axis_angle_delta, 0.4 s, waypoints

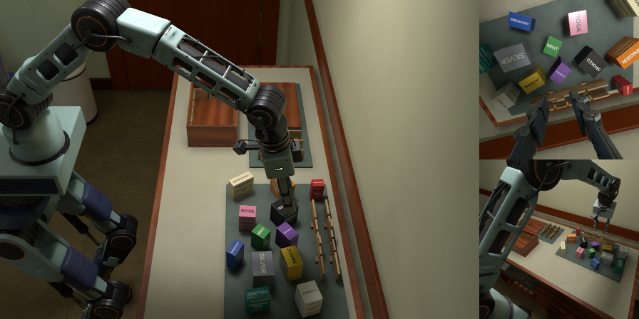R 658 -174 218, 23 0 -97, 1 100 0, 36. Base. Camera 528 -906 1077, 1 71 -71, 100 -1 1

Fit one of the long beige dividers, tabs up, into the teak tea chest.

position: 8.8 -1.3 -11.0; rotation: -0.05 -1.00 -0.06 5.0
base: 0.0 0.0 0.0
